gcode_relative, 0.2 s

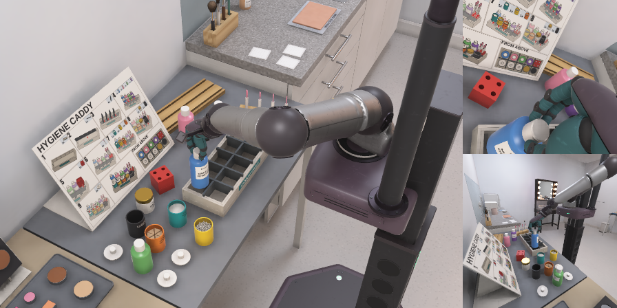R 486 95 191, 0 0 -100, 87 -50 0, 21, tips 15 28 124, 24 63 125, 6 63 125, -10 42 56, -22 41 51. Base. Camera -170 1067 1357, 35 -61 -71, -87 -49 0

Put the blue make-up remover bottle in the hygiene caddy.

G91 G1 X0.0 Y0.4 Z-5.2 A0.0 B0.0 C0.0 S5.8
